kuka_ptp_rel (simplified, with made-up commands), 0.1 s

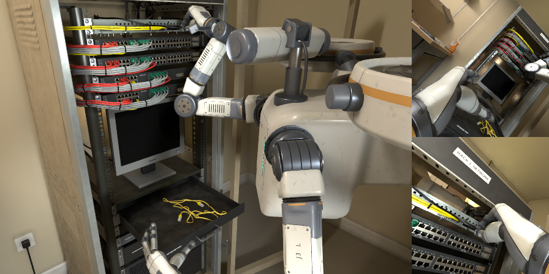R joints 83 14 9 128 -34 -99 -19, 351 -415 744, 60 -69 -41, 20 -37 91, 0, tips 16 40 125, 16 52 126, 7 44 72, -10 40 64, -21 39 57. L joints -6 35 -26 82 -16 61 119, 336 75 216, -12 -99 10, -93 7 -37, 96, tips 15 12 123, 21 -106 124, 4 -106 125, -13 -107 122, -28 -104 102. Torso joints 598. Camera 209 699 765, 5 -93 -38, -100 -6 0

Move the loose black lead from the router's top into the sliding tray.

R: PTP_REL {A1 0.45, A2 0.63, A3 -0.48, A4 0.60, A5 -0.97, A6 -0.28, A7 -0.51}
R: SET_middle({middle_x 0.0, middle_y 0.0, middle_z -1.0})
R: SET_ring({ring_x 0.0, ring_y -0.1, ring_z -0.9})
